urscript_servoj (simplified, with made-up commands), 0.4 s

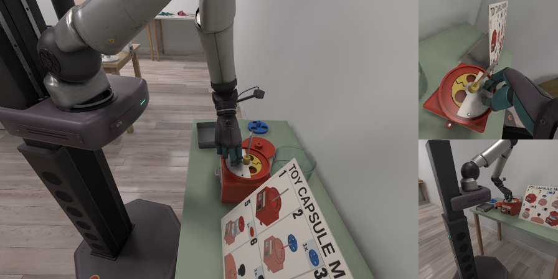R joints 6 60 44 114 91 -75 -4, 443 87 859, 13 3 -99, 22 -98 0, 15, tips 15 32 124, 24 61 126, 6 63 125, -10 40 66, -21 39 59. Torso joints 744. Base. Camera 454 -388 1293, -15 77 -61, 98 22 3
servoj([0.1105, 1.0525, 0.7679, 1.9963, 1.5969, -1.3037, -0.0670])
rq_move(216)
set_thumb([0.015, 0.032, 0.124])
set_index([0.024, 0.061, 0.126])
set_middle([0.006, 0.063, 0.125])
set_ring([-0.010, 0.040, 0.066])
set_little([-0.021, 0.039, 0.059])
set_torso([0.744])
set_base([0.000, 0.000, 0.0000])

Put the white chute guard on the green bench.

servoj([0.1097, 1.0532, 0.7677, 1.9959, 1.5969, -1.3039, -0.0662])
rq_move(247)
set_thumb([0.015, 0.037, 0.124])
set_index([0.024, 0.055, 0.126])
set_middle([0.006, 0.056, 0.126])
set_ring([-0.010, 0.040, 0.065])
set_little([-0.021, 0.039, 0.060])
